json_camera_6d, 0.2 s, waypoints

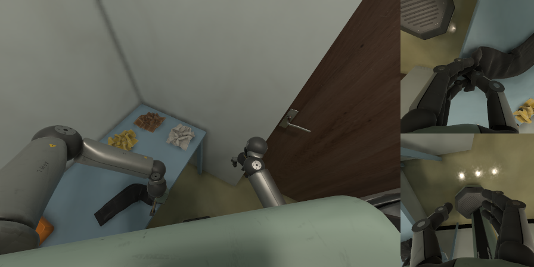R 218 183 758, 0 57 82, 85 43 -29, 57, tips 0 -38 145, 23 36 147, 0 36 147, -23 36 147. L -216 334 765, -20 54 82, -96 -29 -4, 0, tips 0 6 145, 23 3 144, 0 -11 150, -23 2 144. Base. Head -9 54. Camera 1657, 0 -58 -81
{"right": {"position": [0.218, 0.183, 0.758], "rotation": [0.523, -0.701, 0.485, 0.852, 0.433, -0.294], "gripper": 0.057, "thumb": [0.000, -0.038, 0.145], "index": [0.023, 0.036, 0.147], "middle": [0.000, 0.036, 0.147], "ring": [-0.023, 0.036, 0.147]}, "left": {"position": [-0.216, 0.334, 0.765], "rotation": [-0.212, 0.792, -0.572, -0.957, -0.286, -0.041], "gripper": 0.000, "thumb": [0.000, 0.006, 0.145], "index": [0.023, 0.003, 0.144], "middle": [0.000, -0.011, 0.150], "ring": [-0.023, 0.002, 0.144]}, "base": [0.000, 0.000, 0.000], "head": [-0.152, 0.948]}

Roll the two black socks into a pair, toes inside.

{"right": {"position": [0.218, 0.182, 0.757], "rotation": [0.534, -0.692, 0.486, 0.846, 0.440, -0.302], "gripper": 0.057, "thumb": [0.000, -0.038, 0.145], "index": [0.023, 0.036, 0.147], "middle": [0.000, 0.036, 0.147], "ring": [-0.023, 0.036, 0.147]}, "left": {"position": [-0.226, 0.329, 0.763], "rotation": [-0.202, 0.798, -0.568, -0.970, -0.084, 0.227], "gripper": 0.000, "thumb": [0.000, -0.005, 0.139], "index": [0.023, 0.002, 0.144], "middle": [0.000, 0.004, 0.144], "ring": [-0.023, 0.002, 0.144]}, "base": [0.000, 0.000, 0.000], "head": [-0.151, 0.948]}
